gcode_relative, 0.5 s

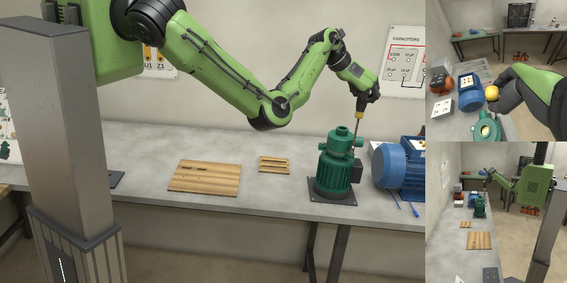R 601 -496 383, 56 0 -83, -10 -99 -7, 27, tips 14 24 124, 24 66 126, 6 65 125, -10 43 56. Base. Camera -530 -760 767, 72 52 -46, 60 -80 2

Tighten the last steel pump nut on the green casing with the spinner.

G91 G1 X0.1 Y0.3 Z-0.3 A0.0 B0.0 C0.0 S42.1
M100 (thumb) -0.4 -9.0 0.8
M100 (index) 0.5 12.0 0.6
M100 (middle) 0.0 9.5 0.1
M100 (ring) 0.0 -1.1 4.0
